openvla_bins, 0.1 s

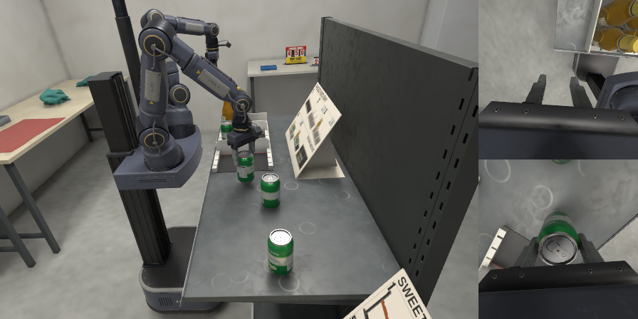R 19 -1 1072, 7 86 50, -76 37 -54, 65. L -133 -483 1606, 7 86 50, -3 50 -87, 40. Base. Camera 652, -7 -86 -50

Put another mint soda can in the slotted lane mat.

126 113 130 126 103 114 127 128 128 128 128 128 128 94 128 128 128
